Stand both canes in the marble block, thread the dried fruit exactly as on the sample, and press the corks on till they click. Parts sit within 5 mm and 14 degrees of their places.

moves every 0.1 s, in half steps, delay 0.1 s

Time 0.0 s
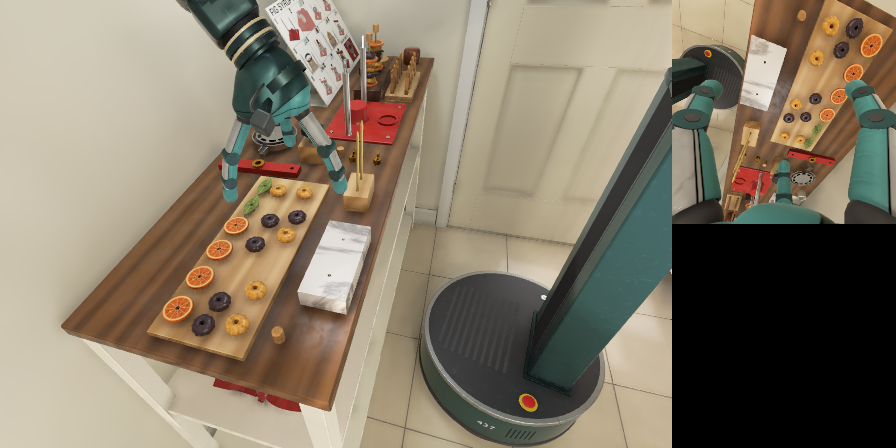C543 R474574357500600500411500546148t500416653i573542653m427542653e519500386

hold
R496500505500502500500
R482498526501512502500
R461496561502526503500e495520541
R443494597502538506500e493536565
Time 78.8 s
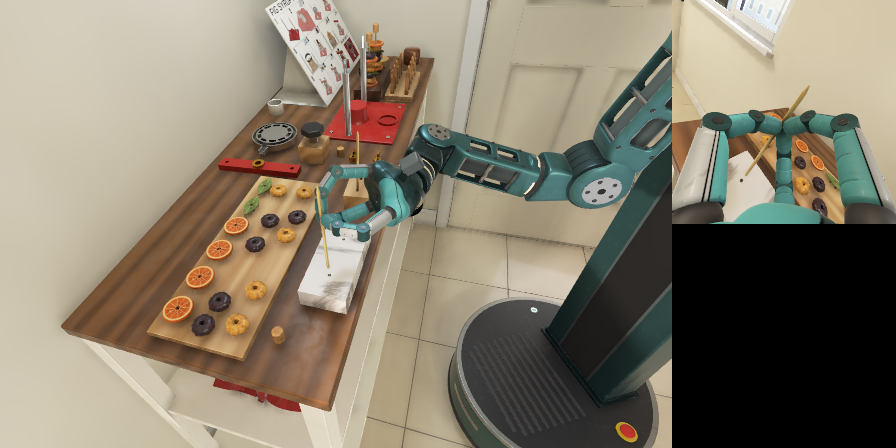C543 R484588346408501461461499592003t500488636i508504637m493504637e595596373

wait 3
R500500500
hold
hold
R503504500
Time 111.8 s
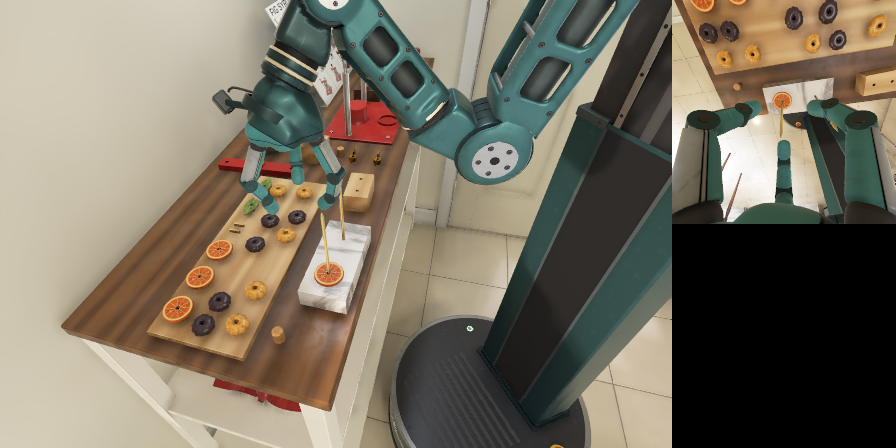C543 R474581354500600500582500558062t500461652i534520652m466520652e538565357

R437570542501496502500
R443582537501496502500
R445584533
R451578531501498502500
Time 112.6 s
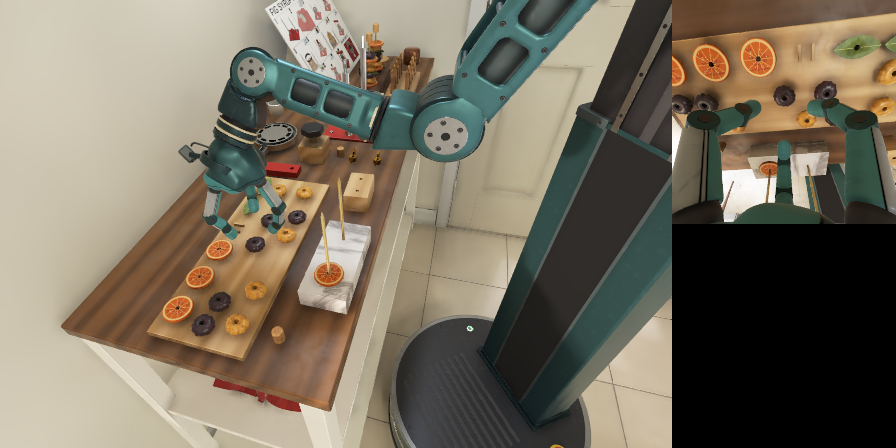C543 R452609368500600499579500561063t500461652i534520652m466520652e529560362

R497506502
hold
hold
hold
R499512498t500505500i496498500m504497500
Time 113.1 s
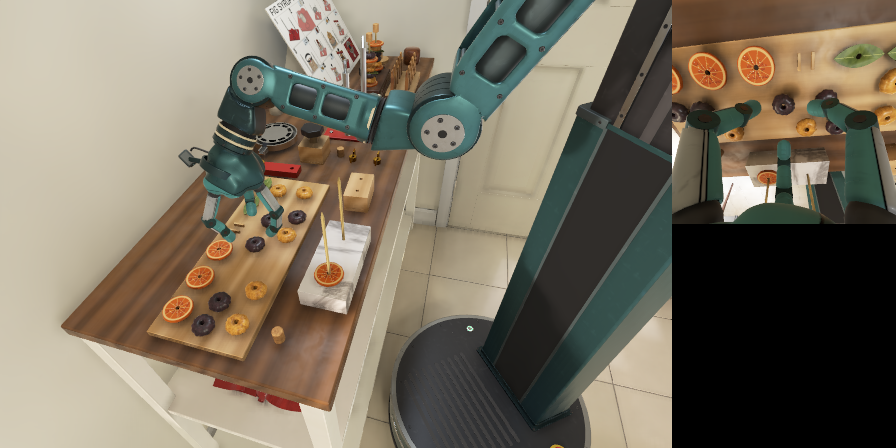C543 R451610369500600500579501561063t500461652i534520652m466520652e529560362

R497524500
R497534500t500505500i496498500
R497536500t500505500i496498500m504497500
R499534498t500505500i496498500m504498500
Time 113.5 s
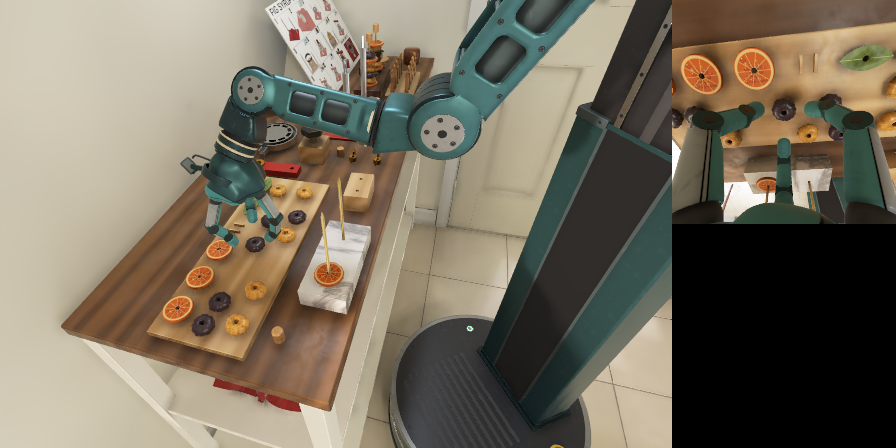C543 R451616369500600500579500561053t500466652i531518652m469518652e529560362

R500528500t500505500i496498500m504498500
R500518500t500505500i496498500m504498500
R500510500t500505500i496498500m504498500
R500504500t500505500i496498500m504498500
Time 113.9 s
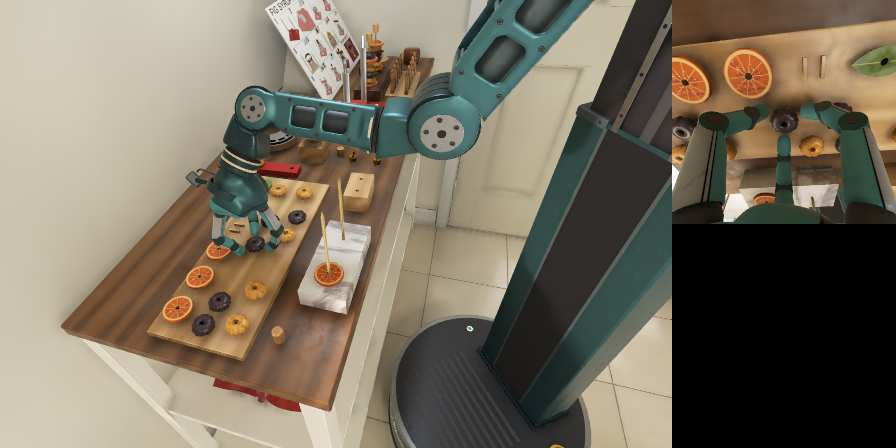C543 R451621369500600499579501561042t500472652i526515652m474515652e528560362

Rt500505500i496498500m504498500
Rt500505500i496498500m504498500
R500498500t500505500i496498500m504498500
R500484500t500501499i498499499m502499499
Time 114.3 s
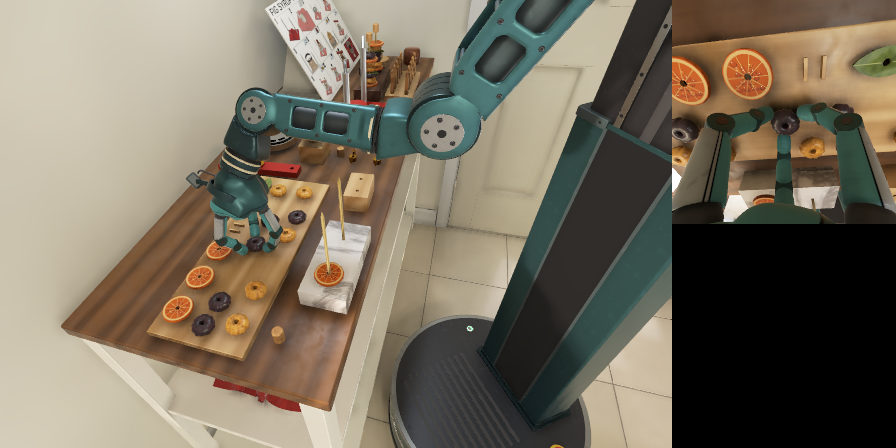C543 R451621369500600500579501561034t500477653i523513653m477513653e528560362

R503464500t500504498i494497497m506497497
R516440501500504500500t500506497i491495496m509495496
R531424502500510500500
R550416503502518499500
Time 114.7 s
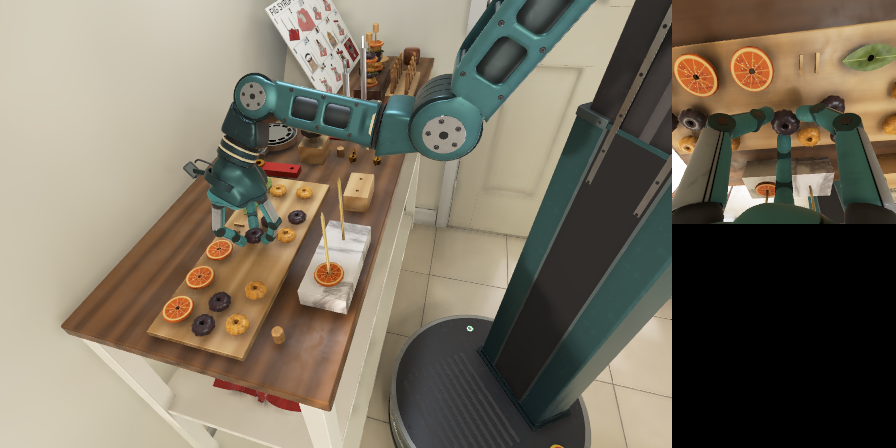C543 R453612369499600500581501559031t500478652i522512652m478513652e532562361

R562412503502522499500i493496497
R568412501499524498500
R568414501499524498500m507496497
R564420502500522497500
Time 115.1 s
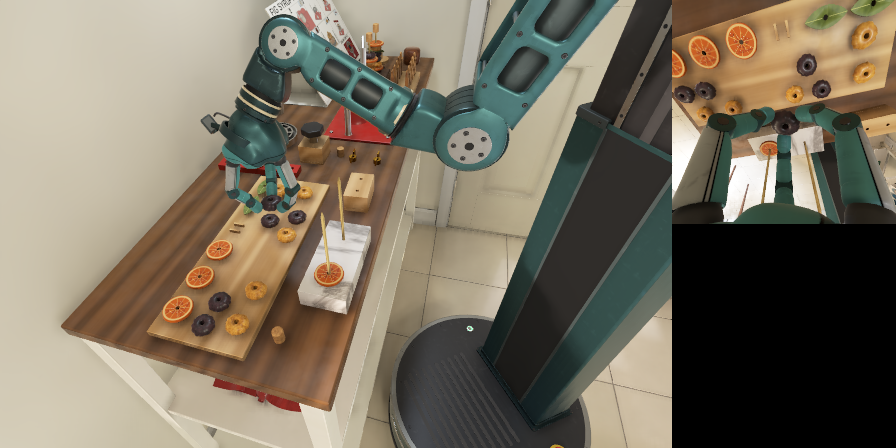C543 R466593369499600500589501545031t500478652i521512652m479512652e540565360

R557430503500520497500
R541450502499516498500
R524468502499510498500
R510484500
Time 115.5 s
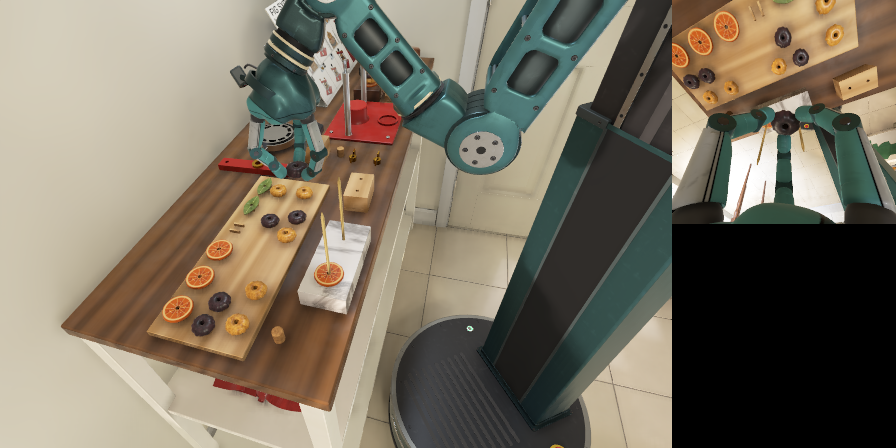C543 R477579369499600500594501533030t500478652i521512652m479512652e541565360

R504492499
hold
hold
hold
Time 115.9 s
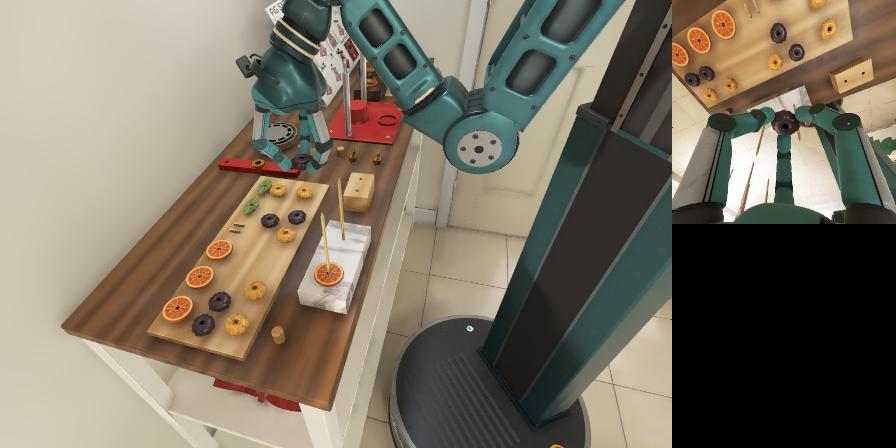C543 R478578369499600500595501532030t500478652i521512652m479512652e541565360

hold
hold
R510500497
R524500495
R538500491
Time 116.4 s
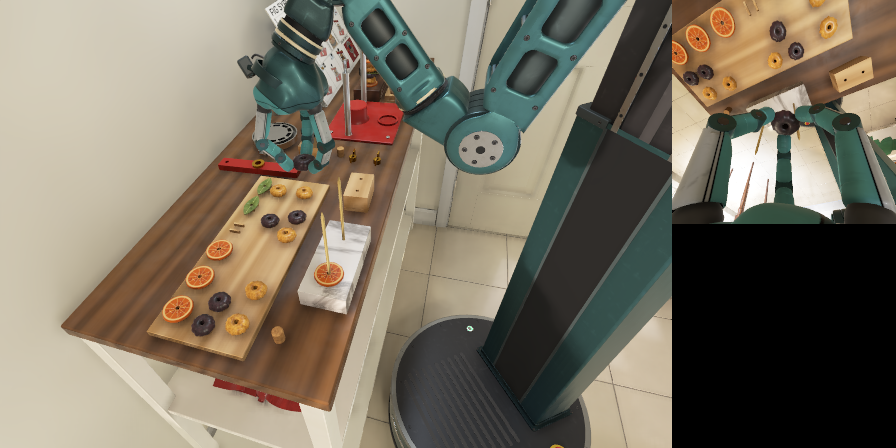C543 R480578369499600500595501532030t500478652i521512652m479512652e542566359

R549500489
R548500487500502500500
R540502490
R525506494
